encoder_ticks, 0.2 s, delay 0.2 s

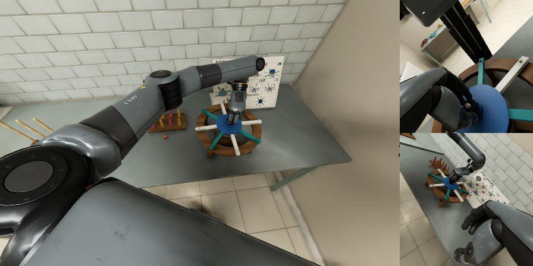R joints 57 129 -56 116 149 -61 -55, 422 -420 1151, 1 0 -100, 62 79 0, 38, tips 17 20 124, 26 74 124, 6 74 124, -13 40 67. L joints 78 21 -67 51 113 -105 -117, 573 35 959, 0 -1 -100, 96 29 -1, 25, tips 18 -24 124, 25 -66 125, 6 -64 124, -14 -43 56. Torso joints 700. Base. Camera 119 24 1444, 55 20 -81, 35 -94 0
2691,3520,1409,3368,3741,1360,1417,38,17,20,124,26,74,124,6,74,124,-13,40,67,2938,2287,1281,2624,3329,856,721,25,18,-24,124,25,-66,125,6,-64,124,-14,-43,56,700,0,0,2048

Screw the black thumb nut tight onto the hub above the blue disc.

2692,3522,1409,3369,3742,1359,1417,38,17,19,124,26,74,124,6,75,124,-13,40,67,2866,2462,1305,2864,3366,1112,1110,36,17,-18,123,26,-72,125,6,-71,124,-14,-40,63,699,0,0,2048
